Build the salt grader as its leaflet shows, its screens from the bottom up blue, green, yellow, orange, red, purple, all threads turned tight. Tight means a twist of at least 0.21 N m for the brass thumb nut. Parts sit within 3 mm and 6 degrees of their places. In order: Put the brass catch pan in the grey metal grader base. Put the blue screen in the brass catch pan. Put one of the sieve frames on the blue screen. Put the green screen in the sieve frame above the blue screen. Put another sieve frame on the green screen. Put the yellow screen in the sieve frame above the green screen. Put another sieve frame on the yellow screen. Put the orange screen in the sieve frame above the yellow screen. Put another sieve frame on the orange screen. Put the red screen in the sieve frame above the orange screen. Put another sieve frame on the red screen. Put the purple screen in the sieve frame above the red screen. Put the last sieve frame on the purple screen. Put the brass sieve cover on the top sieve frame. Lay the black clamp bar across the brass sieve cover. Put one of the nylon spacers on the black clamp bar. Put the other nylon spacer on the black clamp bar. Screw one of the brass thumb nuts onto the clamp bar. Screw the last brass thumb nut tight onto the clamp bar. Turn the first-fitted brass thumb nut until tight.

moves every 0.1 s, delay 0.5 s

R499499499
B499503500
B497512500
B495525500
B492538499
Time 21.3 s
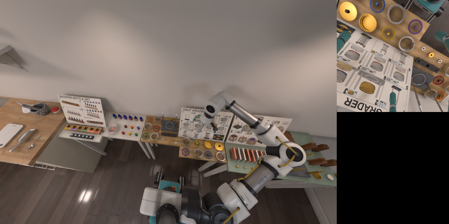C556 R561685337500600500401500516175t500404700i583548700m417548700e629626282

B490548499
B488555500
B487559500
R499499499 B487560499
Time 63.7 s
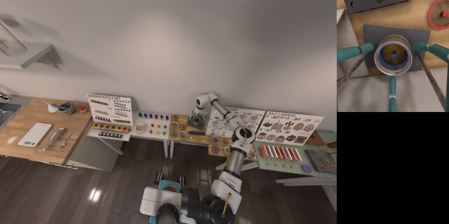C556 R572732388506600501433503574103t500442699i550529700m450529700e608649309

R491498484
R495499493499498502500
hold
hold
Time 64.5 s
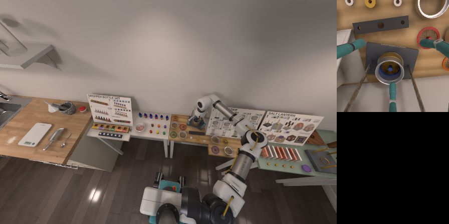C556 R566727376500600501428499570119t500434699i557533700m443533700e616645302

Rt500455489i540523488m461523488
Rt500456485i539522484m461522484
Ri524514488m475514488
hold
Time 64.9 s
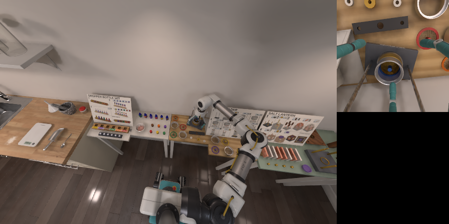C556 R566727376500600501428499570133t500427699i563536699m437536699e616645302

Rt500497498i503502498
Rt500499499
R499500499
R498508499501500500500
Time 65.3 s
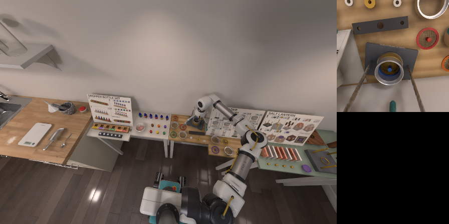C556 R566727376500600501428499570175t500377684i606561683m393561683e616645302

R496518499503499500500
R494528500
R492533501501498501500
R491535502497498502500
R491534503494497503500
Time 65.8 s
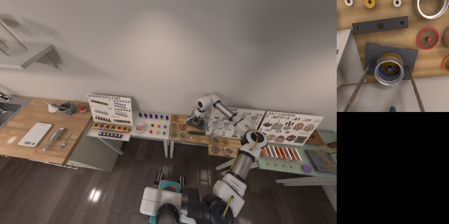C556 R566729376499600501428499570175t500375683i608562682m392562683e616646302

R495527503492495503500
R500519502490493504500
R504510502490493504500
R506506501491494504500
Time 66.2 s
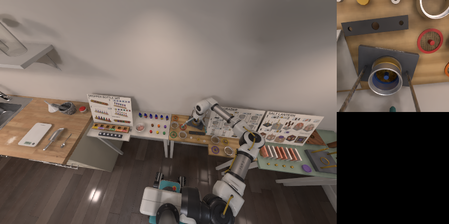C556 R563741377498600500427498568175t500375683i608562682m392562683e615652304

R505503500494495503500
R503501499496496502500
R501499499
hold
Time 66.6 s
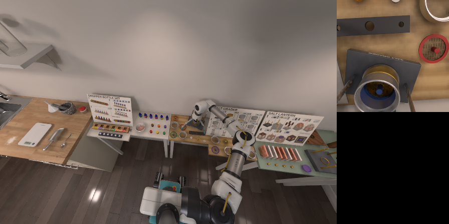C556 R563748377494599489422502562175t500375683i608562682m392562683e609658308

hold
hold
R498499497
R498499495500499500500
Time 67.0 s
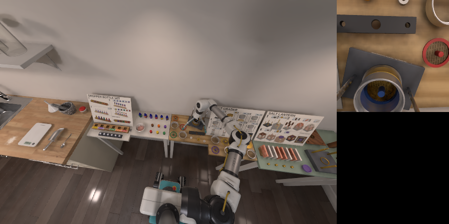C556 R565749377491598482419503558175t500375683i608562682m392562683e607661310

R498499493500498500500
R499498492500496500500
R499499491500495500500m501500500
R500498491500494500500
R500499491500493500500m505500502
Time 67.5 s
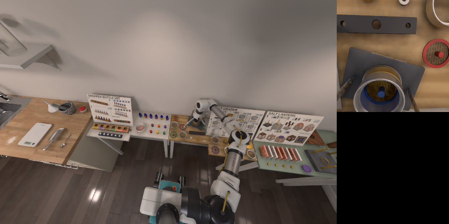C556 R564749376492598482418504557175t500375683i608562682m392562683e607661309

R500498490500492500500m507500503
R499498490500492500500m509500504
R499498490500493500500m512499505
Rm514499505
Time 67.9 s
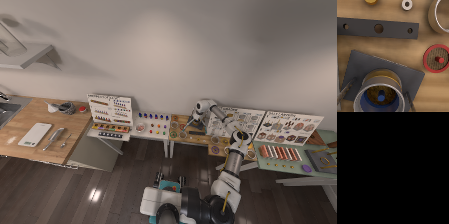C556 R565749374492598482416503554175t500375683i608562682m387562680e609660308

R497498493500496500500m516499506
Rm516498506
Rm516498505
hold
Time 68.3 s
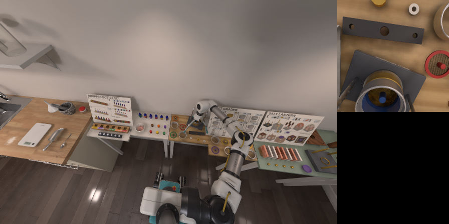C556 R566749372494598482412503547175t500375683i608562682m385563679e610660307

Rm514498505
Rm513497504
hold
hold
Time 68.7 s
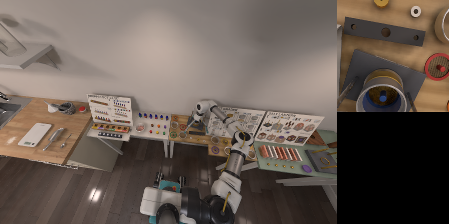C556 R566749372494598482411503545175t500375683i608562682m391563681e610659306

hold
Rm510497503
Rm510496503
R497499492499498500500
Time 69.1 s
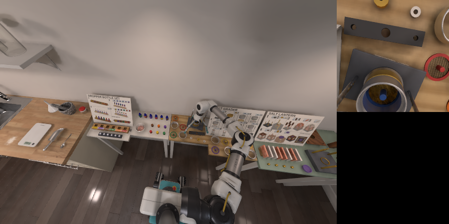C556 R566749372494598482411503545175t500375683i608562682m394563682e610659306

R497499490499497500500m509496503
R497499488499496500500
R497499487500495500500
R497499486500495500500
R497499486499495500500
R498499487499496500500
R498499489499496500500m510497504
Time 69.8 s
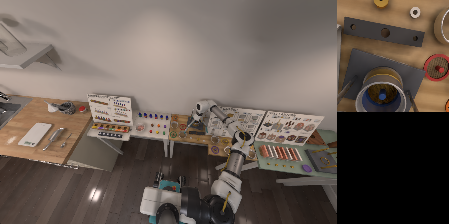C556 R566749371494598481410503544175t500375683i608562682m393562682e610659306

hold
R499499494m510497504
R500499501
R500499505
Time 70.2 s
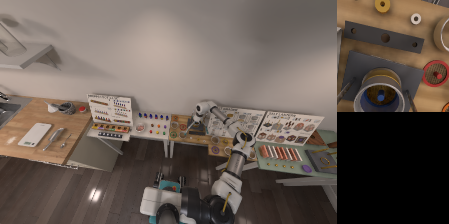C556 R566749368495598481408503540175t500375683i608562682m393562682e612659305

R500499505
hold
Rm503498502
Rm501499501
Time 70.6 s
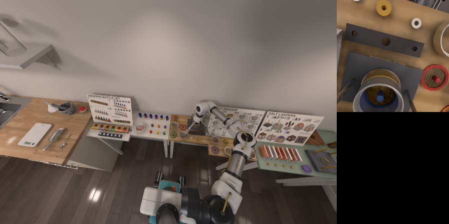C556 R566749368496598481407503538175t500375683i608562682m392562682e612659305

Rm500499501
R498499499501501500500m500499501
R497498500502503501500m499499501
R496496501503506502500m499500500
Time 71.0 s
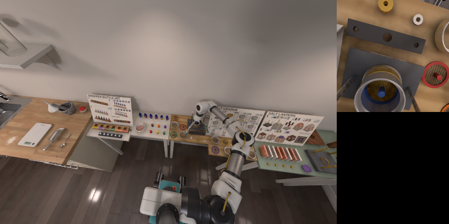C556 R566749370496598481407503537175t500375683i608562682m397561684e611659307

R495493502505509502500m497501498
R496491502506511501500m497502498
R499488502506512499500m497501498
R502488503504512497500
R507490504503513495500
